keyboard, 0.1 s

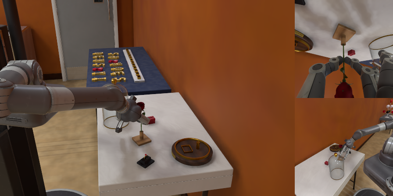R -32 611 1067, 37 71 60, -83 -4 56, 0, tips 0 -14 175, 30 107 170, 0 10 177, -30 104 173. Camera 725, 0 42 91, 100 0 0

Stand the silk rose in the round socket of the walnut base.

> r8 x1 index 0 -3 2 ring 0 -1 1
